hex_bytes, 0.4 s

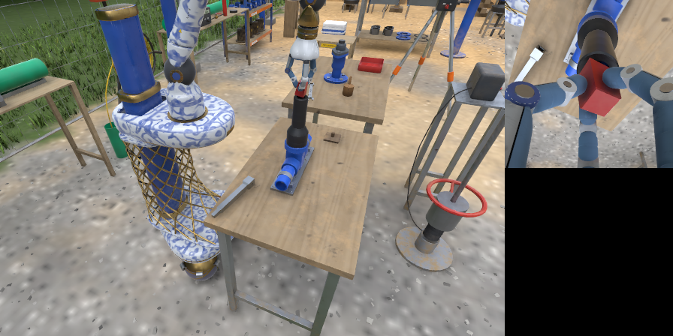R 149 372 884, -5 100 3, 90 6 -44, 20, tips 0 -11 145, 20 11 145, -18 9 145. Base. Camera 1433, -1 64 77, 100 2 0

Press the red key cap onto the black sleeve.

8067FE805800800800D1C8067B68148A083A83C74783C849800800800
